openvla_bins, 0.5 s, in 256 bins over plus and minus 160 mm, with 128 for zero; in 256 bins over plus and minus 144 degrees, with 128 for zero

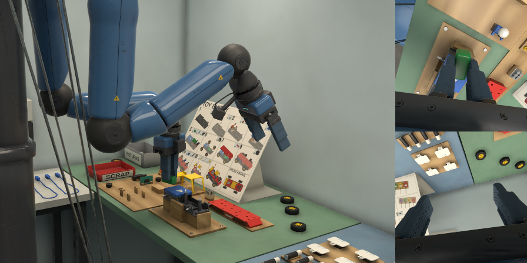R 178 19 1269, 43 80 41, -45 -21 87, 94. L -85 129 1572, -3 97 23, 61 -17 77, 21. Base. Camera 595, 2 -97 -23

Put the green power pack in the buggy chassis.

128 128 128 128 128 128 255 176 136 65 128 141 131 0 128 128 128
